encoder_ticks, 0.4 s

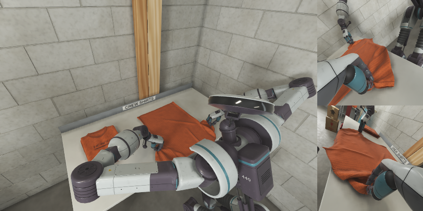R joints 38 110 -41 130 126 -20 -58, 450 -394 39, 3 2 -100, 55 83 3, 0, tips 22 52 151, 31 69 154, 5 66 153. L joints 131 68 -119 127 -66 48 120, 485 192 43, 1 0 -100, 21 98 0, 0, tips 20 -53 151, 29 -66 154, 6 -67 153. Torso joints 388. Base. Camera -85 572 1004, 66 -44 -61, -54 -84 2
2481,3299,1580,3533,3479,1817,1388,0,22,52,151,31,69,154,5,66,153,3536,2824,691,3498,1293,2591,3416,0,20,-53,151,29,-66,154,6,-67,153,388,0,0,2048

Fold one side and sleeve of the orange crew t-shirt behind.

2511,3249,1606,3474,3501,1673,1283,0,24,69,144,29,54,148,6,62,151,3528,2808,707,3470,1334,2632,3333,0,24,-70,144,29,-54,149,6,-62,151,387,0,0,2048
